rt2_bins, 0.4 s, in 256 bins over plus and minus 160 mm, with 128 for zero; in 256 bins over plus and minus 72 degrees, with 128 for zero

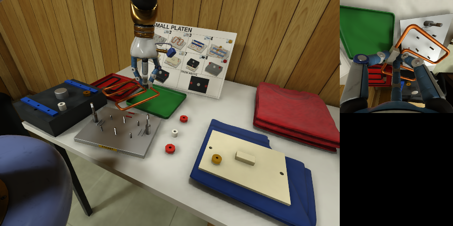R 571 22 140, -4 -1 -100, -90 43 4, 9, tips 0 -25 145, 5 3 146, -5 3 146. Camera 109 -271 416, 74 30 -60, 42 -90 7

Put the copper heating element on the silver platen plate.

0 85 149 100 132 129 181 220 128 128 128 128 128 128 128 128 128
